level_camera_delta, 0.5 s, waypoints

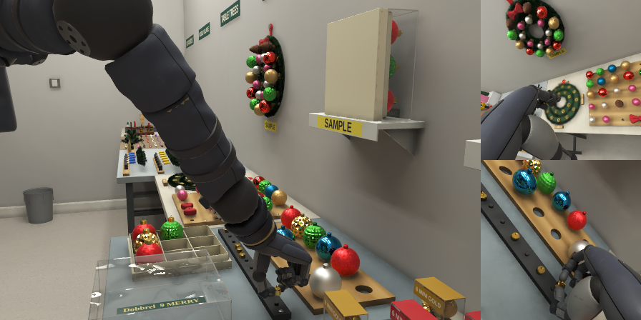R 65 359 667, 0 100 0, 81 0 59, 3, tips 18 33 106, 19 58 108, 7 43 70, -10 40 62, -21 40 56. L -291 -50 1285, 0 100 0, -73 0 -69, 96, tips 15 12 123, 21 -106 124, 4 -106 125, -13 -107 122, -28 -104 102. Base. Camera 377, 0 18 98, 100 0 0

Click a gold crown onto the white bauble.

R568448526500500500497t500502499i500498499m500500499r500500500l500501499 L499500500 B500500500
